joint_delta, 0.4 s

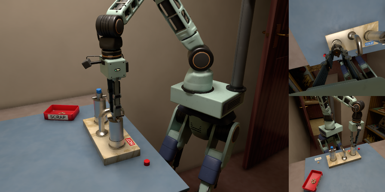R joints 51 31 61 103 -29 64 -140, 490 -39 199, -1 0 -100, -34 -94 0, 29. Torso joints 364. Base. Camera 992 601 581, -66 -65 -39, -70 71 0

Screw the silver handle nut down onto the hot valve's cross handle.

R472480456498530490647471
